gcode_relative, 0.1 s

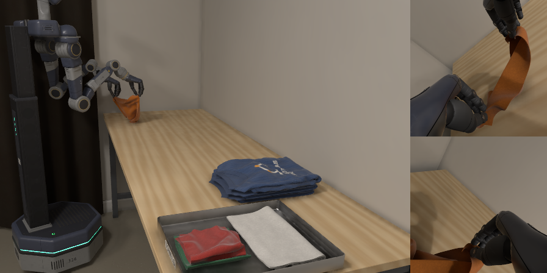R 509 -152 200, 20 -3 -98, 96 -17 21, 0, tips 14 37 126, 21 54 126, 3 51 127, -13 47 121, -28 49 109. L 438 29 170, 11 -4 -99, -95 29 -12, 0, tips 15 -35 125, 21 -49 125, 4 -50 126, -13 -47 122, -28 -49 109. Base. Camera -547 -2213 577, 59 76 -27, 80 -61 2

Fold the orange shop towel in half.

T1 G91 G1 X0.1 Y2.4 Z0.3 A-0.2 B0.0 C0.0 S0.0
T2 G91 G1 X0.1 Y2.3 Z-0.1 A-0.2 B0.0 C0.0 S0.0
M100 (base) 0.1 -10.1 -0.4
